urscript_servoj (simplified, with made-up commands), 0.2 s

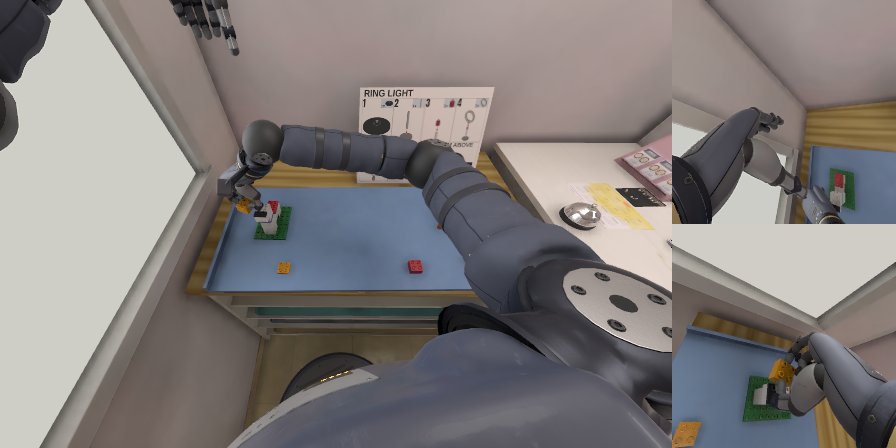R joints 74 23 -74 98 60 -68 29, 550 27 1006, 0 0 -100, 72 70 0, 15, tips 17 25 107, 18 67 108, 6 44 63, -10 41 57, -22 41 52. L joints 115 -7 -76 41 67 -96 54, 649 -46 1311, 0 0 -100, -98 -18 0, 96, tips 15 12 123, 21 -106 124, 4 -106 125, -13 -107 122, -28 -104 102. Torso joints 726. Head -24 53. Camera 118 -31 1429, 55 -24 -80, -40 -92 0
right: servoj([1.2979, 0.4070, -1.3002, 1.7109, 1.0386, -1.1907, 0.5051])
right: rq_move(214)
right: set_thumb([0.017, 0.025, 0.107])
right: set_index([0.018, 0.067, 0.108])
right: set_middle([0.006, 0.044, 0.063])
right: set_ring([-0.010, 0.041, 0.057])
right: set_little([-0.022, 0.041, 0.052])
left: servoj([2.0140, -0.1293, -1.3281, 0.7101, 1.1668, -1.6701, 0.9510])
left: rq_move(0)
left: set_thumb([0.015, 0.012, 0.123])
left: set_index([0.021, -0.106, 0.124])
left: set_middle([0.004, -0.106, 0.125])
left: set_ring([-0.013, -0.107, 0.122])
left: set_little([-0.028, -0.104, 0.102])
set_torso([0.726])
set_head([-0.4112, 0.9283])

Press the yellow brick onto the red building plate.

right: servoj([1.2942, 0.4472, -1.2711, 1.5668, 1.2332, -1.1052, 0.1341])
right: rq_move(253)
right: set_thumb([0.017, 0.033, 0.104])
right: set_index([0.019, 0.056, 0.103])
right: set_ring([-0.010, 0.042, 0.056])
right: set_little([-0.022, 0.042, 0.051])
left: servoj([2.0142, -0.1304, -1.3283, 0.7079, 1.1668, -1.6699, 0.9498])
